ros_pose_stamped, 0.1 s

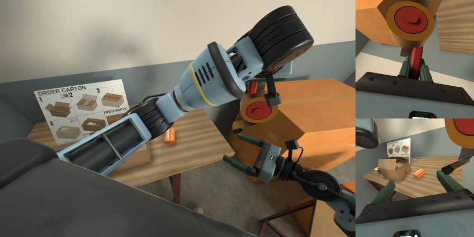R 420 -82 225, 36 91 -18, 93 -37 0, 110. L 545 -82 411, 71 -14 -69, -1 98 -21, 22. Base. Camera 114 26 611, 68 23 -69, 32 -95 0
right_pose: {position: {x: 0.4205, y: -0.0822, z: 0.2245}, orientation: {x: -0.637, y: -0.430, z: -0.530, w: 0.360}}
right_gripper: {position: 0.1100}
left_pose: {position: {x: 0.5447, y: -0.0818, z: 0.4111}, orientation: {x: -0.046, y: 0.918, z: -0.094, w: 0.383}}
left_gripper: {position: 0.0219}
base: {forward: 0.0000, left: 0.0000, turn_left: 0.000}

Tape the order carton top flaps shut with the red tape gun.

right_pose: {position: {x: 0.4196, y: -0.0822, z: 0.2249}, orientation: {x: -0.637, y: -0.430, z: -0.530, w: 0.360}}
left_pose: {position: {x: 0.5431, y: -0.0821, z: 0.4127}, orientation: {x: -0.047, y: 0.917, z: -0.096, w: 0.384}}
left_gripper: {position: 0.0123}
base: {forward: -0.0026, left: 0.0073, turn_left: 0.120}
